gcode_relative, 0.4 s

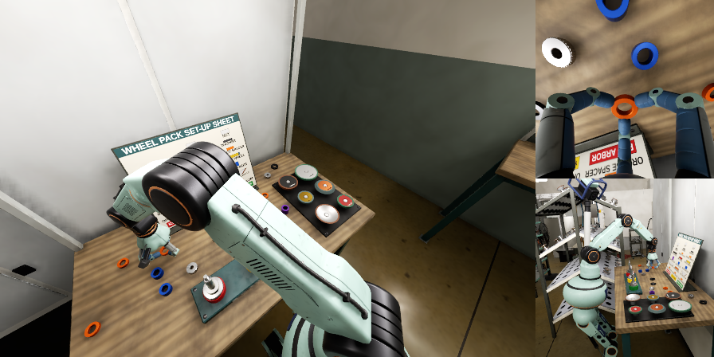R 491 290 892, 1 1 -100, 83 56 2, 31, tips 0 -24 132, 20 11 132, -20 11 131. Base. Head -36 44. Camera 39 161 1536, 58 -43 -69, -59 -80 0

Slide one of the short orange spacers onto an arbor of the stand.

G91 G1 X-69.1 Y-28.1 Z60.3 A0.0 B0.0 C0.0 S15.9
